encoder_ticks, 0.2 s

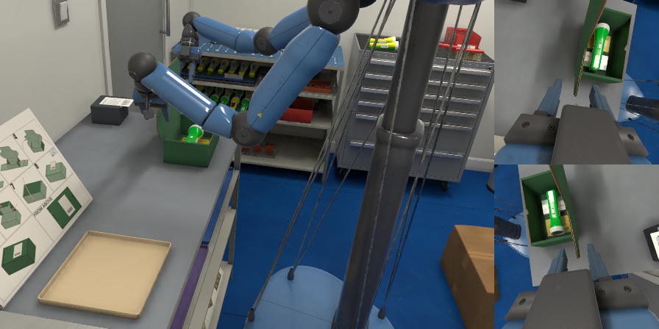R joints 9 48 51 33 -110 -103, 660 -190 196, -13 54 -83, 98 22 -1, 39. L joints 6 22 98 35 -109 -64, 574 144 196, 14 -53 -83, -96 -28 1, 52. Torso joints 737. Base. Camera -105 1257 744, 28 -83 -48, -93 -36 7
2148,2599,2626,2423,798,879,39,2115,2296,3158,2451,804,1314,52,737,0,0,2048

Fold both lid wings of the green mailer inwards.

2147,2600,2625,2423,799,880,0,2114,2296,3159,2449,804,1313,12,737,0,0,2048
